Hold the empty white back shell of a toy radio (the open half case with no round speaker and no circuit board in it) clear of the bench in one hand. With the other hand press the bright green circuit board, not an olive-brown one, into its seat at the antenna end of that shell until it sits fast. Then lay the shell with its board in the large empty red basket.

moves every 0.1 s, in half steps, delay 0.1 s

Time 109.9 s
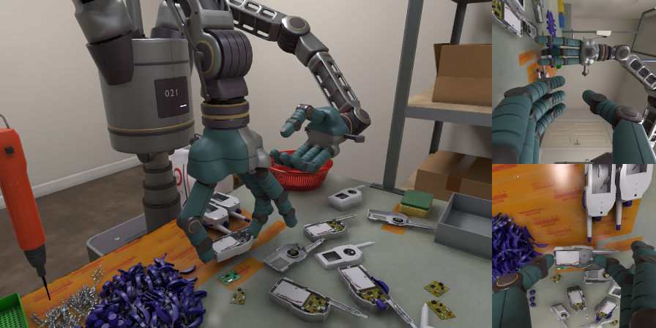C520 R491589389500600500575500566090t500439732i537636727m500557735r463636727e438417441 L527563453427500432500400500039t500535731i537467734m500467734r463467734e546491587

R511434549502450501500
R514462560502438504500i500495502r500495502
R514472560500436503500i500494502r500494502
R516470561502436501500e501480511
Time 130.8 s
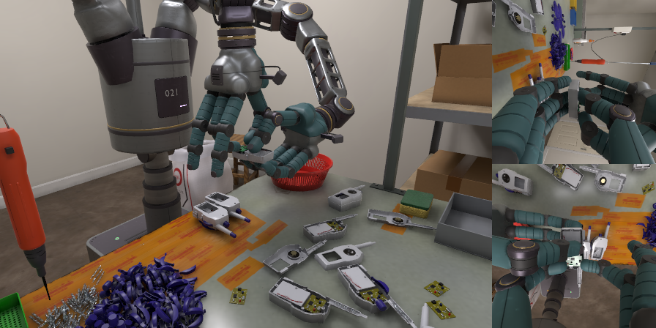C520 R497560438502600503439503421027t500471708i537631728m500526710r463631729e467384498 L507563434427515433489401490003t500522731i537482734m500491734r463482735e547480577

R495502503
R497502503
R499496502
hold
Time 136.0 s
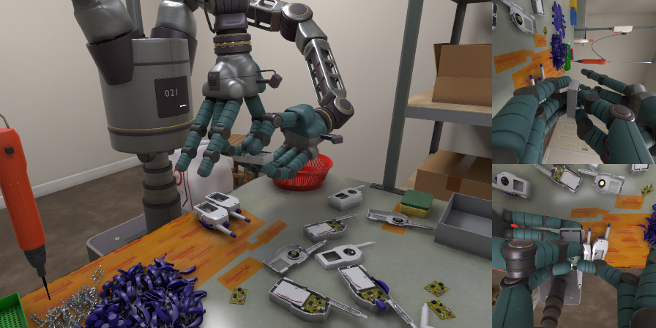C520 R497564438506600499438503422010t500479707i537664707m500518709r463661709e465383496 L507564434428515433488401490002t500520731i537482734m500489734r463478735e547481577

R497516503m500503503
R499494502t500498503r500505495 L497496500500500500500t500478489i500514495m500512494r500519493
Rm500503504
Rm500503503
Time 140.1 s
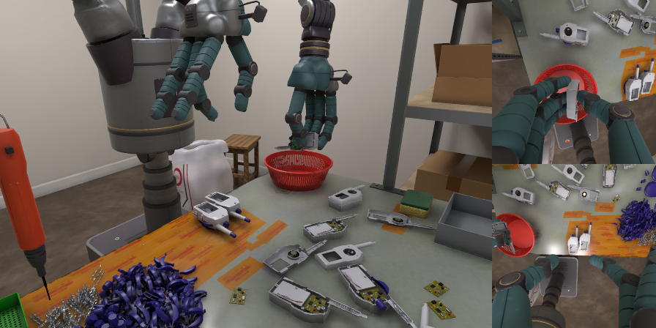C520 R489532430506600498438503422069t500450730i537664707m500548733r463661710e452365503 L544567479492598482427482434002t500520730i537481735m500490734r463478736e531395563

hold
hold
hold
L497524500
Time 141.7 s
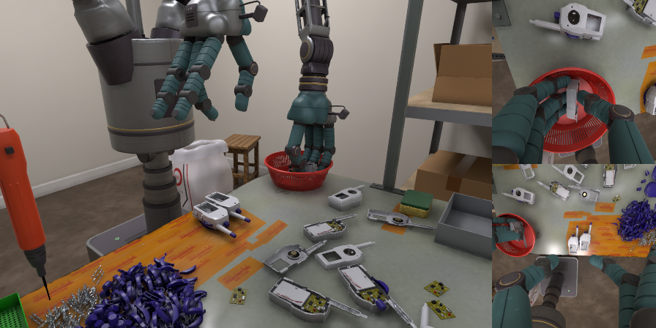C520 R489532430506600498438503422069t500450730i537664707m500548733r463661710e452365504 L544591478492598482427482434002t500520730i537481735m500490734r463478736e535412554

L497498503t500494498i500505498m500502499r500504499
L497496503500500497500t500501500i500499500m500499500r500499500
Lt500501500i500499500r500499500
Lt500502500i500499500m500498500r500498500
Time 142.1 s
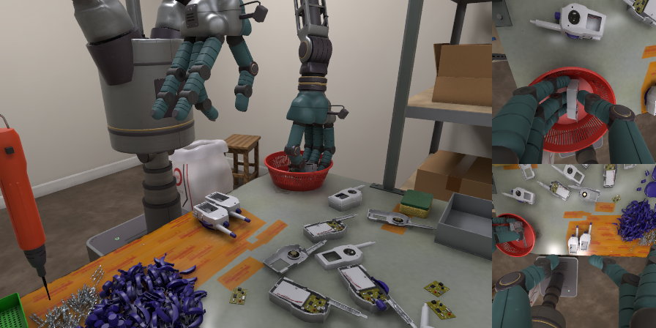C520 R489532430506600498438503422069t500450730i537664707m500548733r463661710e452365504 L544591479493598482427483434004t500521731i537479735m500489734r463477736e534411553

Lt500502500i500499500m500497500r500498500
L499492502t500506500i500495499m500491500r500495499
L497484500t500513500i500488499m500481500r500491499
L498478499m500482500r500492499
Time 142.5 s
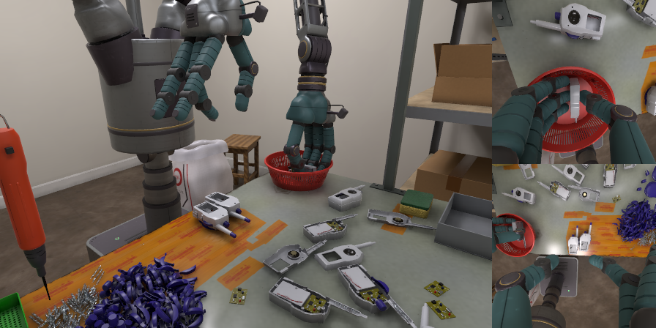C520 R489532430506600498438503422069t500450730i537664707m500548733r463661710e452365504 L544590479494598482427483434015t500526731i537476735m500483734r463474735e533411553

L497474500t500508501i500493500e503494508
L499470502t500503501e505492512
L499466502e502488513
L497458500
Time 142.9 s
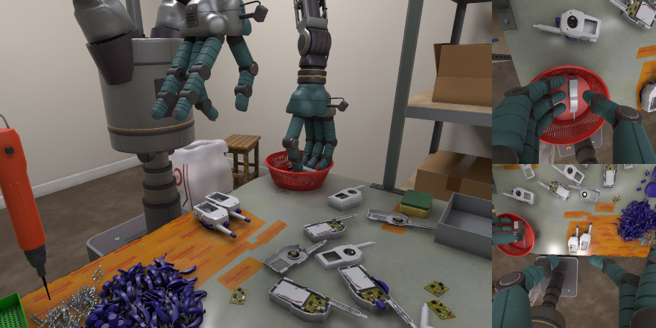C520 R489532430506600498438503422069t500450730i537664707m500548733r463661710e452365503 L544585479494598482427483434040t500535732i537467734m500468734r463467735e533407554

L496448502
L497434500
L497426500
L497424500
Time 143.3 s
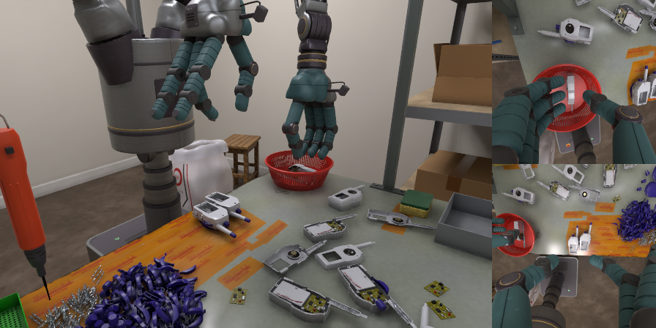C520 R489532430506600498438503422069t500450730i537664707m500548733r463661710e452365504 L544573479494598482427483434040t500536732i537467734m500467734r463467735e531399558

L497430500
L496444502e500480524
L499458502e504490520
L500478503
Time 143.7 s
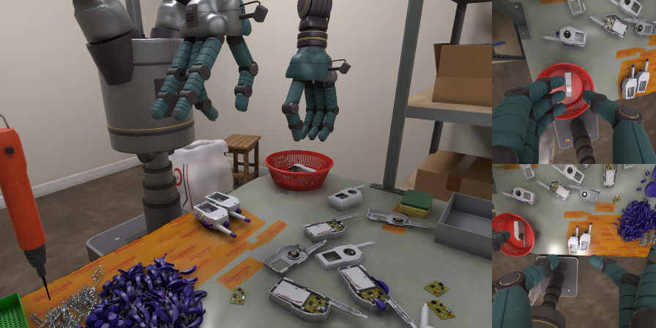C520 R489532430506600498438503422069t500450730i537664707m500548733r463661710e452365504 L544560479494598482427484434040t500536732i537467734m500467734r463467735e528389563

hold
hold
hold
L493518508500500497500
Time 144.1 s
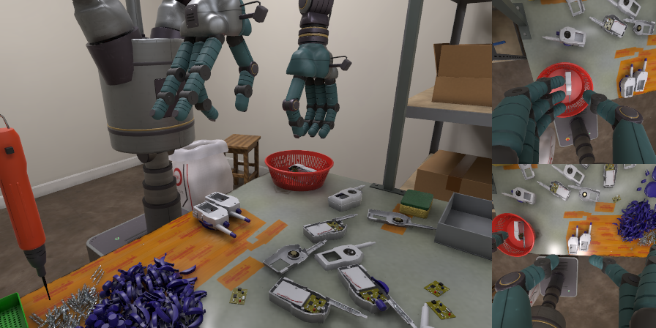C520 R489532430506600498438503422069t500450730i537664707m500548733r463661710e452365503 L544559479494598482427483434040t500536732i537467734m500467734r463467735e528388564

L490544515
L486568520500500497500
L485580524
L485580524
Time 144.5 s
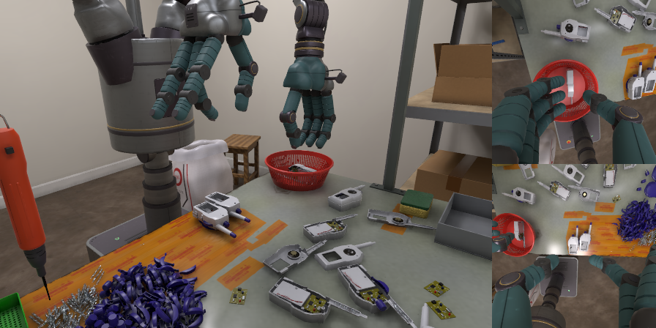C520 R489532430506600498438503422069t500450730i537664707m500548733r463661710e452365504 L542570481495598482427484434040t500536732i537467734m500467734r463467735e528391561

L486570522
L493556515
L498542506
L502526504e509532489
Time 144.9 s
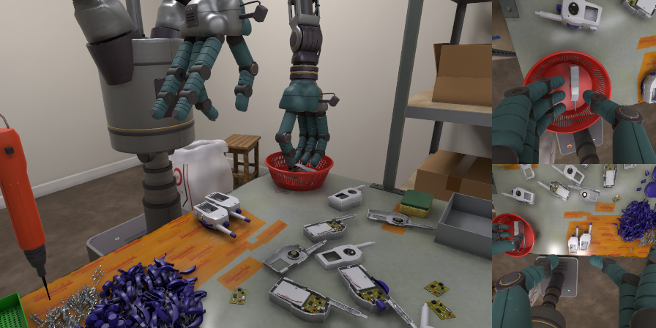C520 R489532430506600498438503422069t500450730i537664707m500548733r463661710e452365504 L540585485495598482427484434040t500536732i537467734m500467734r463467735e530401555

L502516504e508522497
L506504508e507514501
L508498512e509510508
L510496513
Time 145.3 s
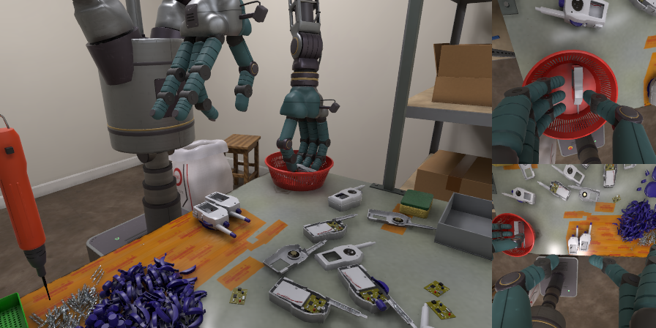C520 R489532430506600498438503422069t500450730i537664707m500548733r463661710e452365504 L541588486495598482427485434040t500536732i537467734m500467734r463467735e531404554

L510496513
L509492511
L509490511
L506484508
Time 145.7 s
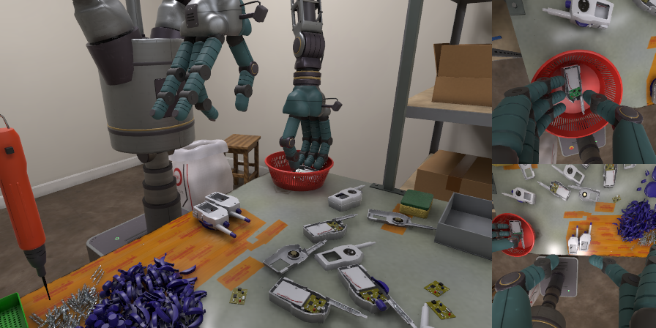C520 R489532430506600498438503422069t500450730i537664707m500548733r463661710e452365503 L544588488495598482427484434040t500536732i537467734m500467734r463467735e533404557

L505476507
L502464504
L499454504
L499438502
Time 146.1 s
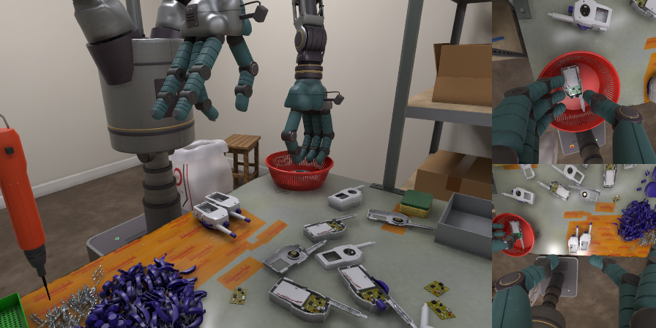C520 R489532430506600498438503422069t500450730i537664707m500548733r463661710e452365504 L545582489496598482427484434040t500536732i537467734m500467734r463467735e533401559

L497424500
L497416500e493456536
L497418500
L499434502
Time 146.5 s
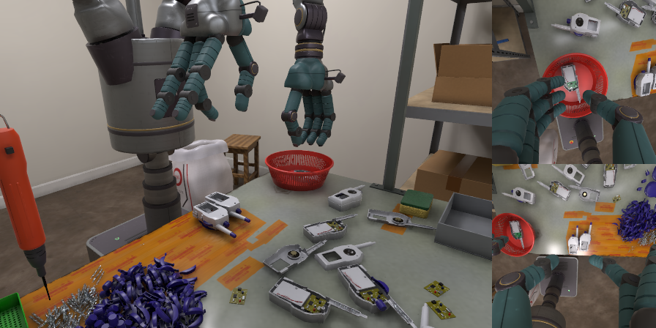C520 R489532430506600498438503422069t500450730i537664707m500548733r463661710e453365504 L545566490496598482427485434040t500536732i537467734m500467734r463467735e530390565

L498452499
L497476500
hold
hold
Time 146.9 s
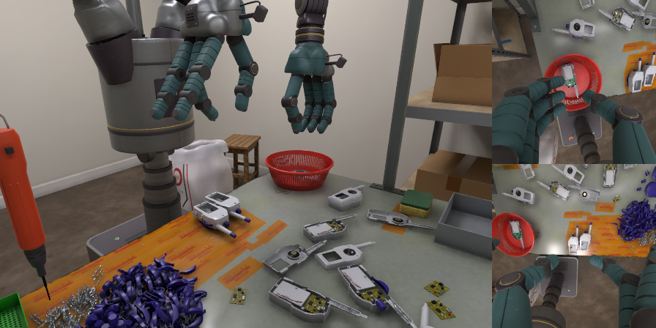C520 R489532430506600498438503422069t500450730i537664707m500548733r463661710e452365503 L545558490496598482427485434040t500536732i537467734m500467734r463467735e527383570

hold
hold
hold
L499496502
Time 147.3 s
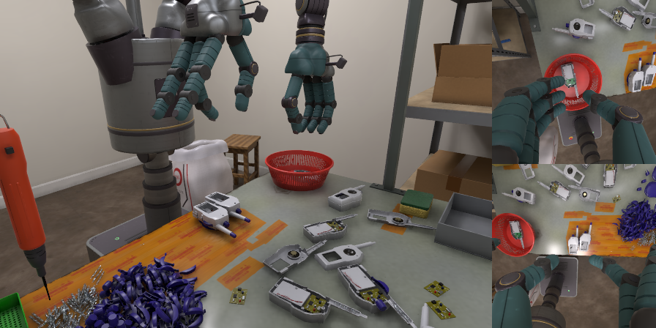C520 R489532430506600498438503422069t500450730i537664707m500548733r463661710e452365504 L545559490495598482427485434040t500536732i537467734m500467734r463467735e528383570

hold
hold
hold
hold
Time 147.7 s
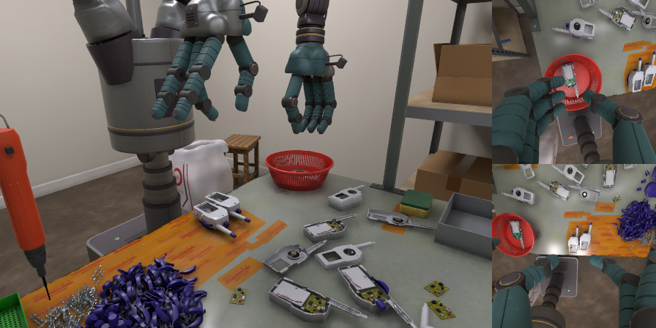C520 R489532430506600498438503422069t500450730i537664707m500548733r463661710e452365504 L545558490495598482427485434040t500536732i537467734m500467734r463467735e528383570

hold
hold
hold
hold
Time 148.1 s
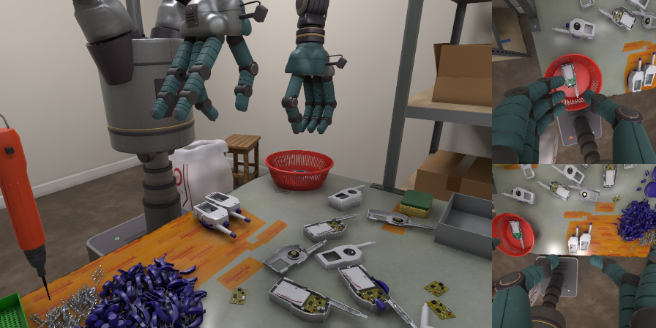C520 R489532430506600498438503422069t500450730i537664707m500548733r463661710e452365504 L545558490495598482427485434040t500536732i537467734m500467734r463467735e528383570

done
